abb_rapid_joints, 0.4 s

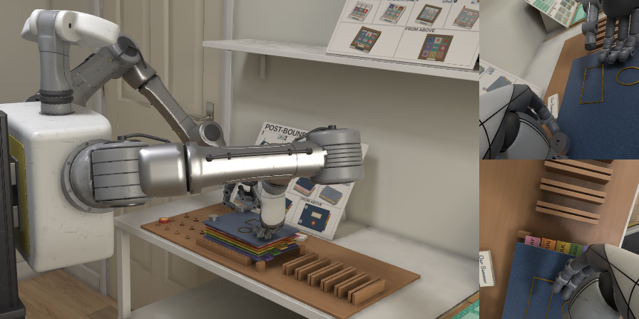R joints 87 43 -91 92 -78 46 -17, 604 60 120, 19 88 -44, -10 -43 -90, 39, tips 14 23 134, 25 78 136, 7 78 135, -11 79 131. L joints 104 63 -137 101 -25 5 131, 635 211 86, 0 0 -100, -73 68 0, 17, tips 16 -27 122, 17 -74 124, 7 -47 80, -11 -44 71. Torso joints 672. Base. Camera -328 -1236 697, 53 81 -26, 84 -54 3
T_ROB_R: MoveAbsJ [86.8,42.8,-91.2,91.5,-77.7,45.8,-17.1], vmax, fine, tool0;
T_ROB_R: g_MoveTo 39.3;
T_ROB_R: Set_thumb [14.0,22.7,134.1];
T_ROB_R: Set_index [24.7,78.3,135.5];
T_ROB_R: Set_middle [6.5,78.1,135.4];
T_ROB_R: Set_ring [-11.1,79.1,131.5];
T_ROB_L: MoveAbsJ [103.7,63.2,-136.6,100.5,-24.7,5.1,131.4], vmax, fine, tool0;
T_ROB_L: g_MoveTo 17.3;
T_ROB_L: Set_thumb [15.8,-26.9,121.7];
T_ROB_L: Set_index [17.5,-74.0,123.8];
T_ROB_L: Set_middle [6.7,-46.7,79.9];
T_ROB_L: Set_ring [-10.8,-43.6,71.2];
Set_torso [672.3];
Set_base [0.0,0.0,0.0];

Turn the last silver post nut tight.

T_ROB_R: MoveAbsJ [86.1,42.8,-91.4,91.5,-78.3,44.9,-17.3], vmax, fine, tool0;
T_ROB_R: g_MoveTo 50.6;
T_ROB_R: Set_thumb [13.8,22.8,134.1];
T_ROB_R: Set_index [24.6,78.3,135.5];
T_ROB_R: Set_middle [6.9,101.8,137.1];
T_ROB_R: Set_ring [-11.1,79.2,131.5];
T_ROB_L: MoveAbsJ [111.4,58.3,-147.2,111.9,2.2,-16.2,126.9], vmax, fine, tool0;
T_ROB_L: g_MoveTo 17.4;
T_ROB_L: Set_index [17.7,-74.1,123.8];
T_ROB_L: Set_middle [6.7,-46.8,80.1];
T_ROB_L: Set_ring [-10.8,-43.6,71.3];
Set_torso [671.3];
